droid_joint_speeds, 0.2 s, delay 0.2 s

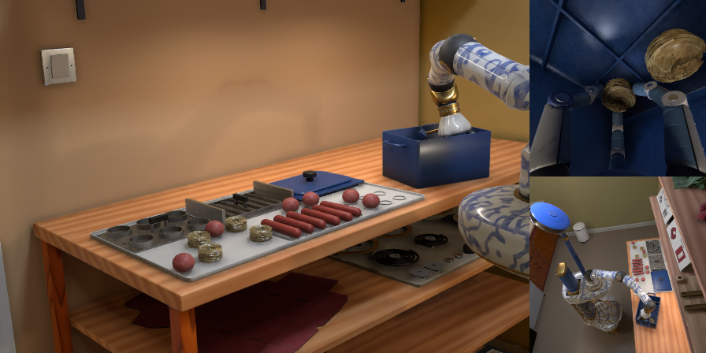R joints 17 69 -42 55 26 77 49, 495 -367 33, -29 -5 -95, -11 -99 9, 47, tips 0 -31 147, 28 17 147, -27 15 147. Torso joints 582. Base. Camera -545 1321 505, 72 -65 -25, -67 -74 -4

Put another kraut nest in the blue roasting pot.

[0.00, 0.00, 0.00, 0.00, 0.00, 0.00, 0.00, 0.62, 0.000, -0.012, 0.001, 0.008, 0.004, 0.001, -0.010, 0.004, 0.000, 0.000, 0.000, 0.000, 0.00]
